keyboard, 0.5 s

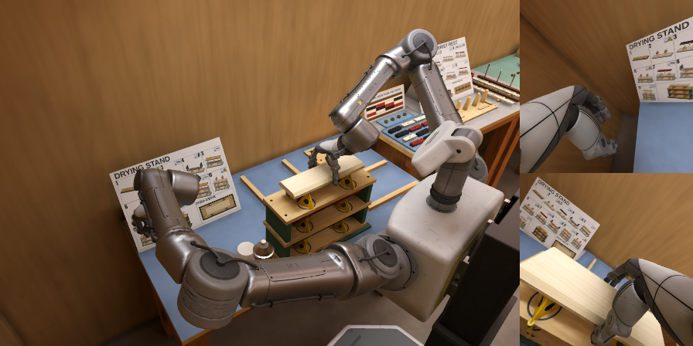R 200 786 991, -2 100 1, -53 -2 85, 90, tips 10 -2 134, 26 104 135, 7 104 135, -11 46 61. L -289 802 749, 0 100 0, 95 0 -30, 39, tips 14 -23 134, 25 -78 136, 7 -79 135, -11 -44 71. Base. Camera 1085, 0 62 78, 100 1 0

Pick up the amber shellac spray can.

R> r22 s1 z6 thumb 1 1 0 index -1 -1 0 ring 0 0 7
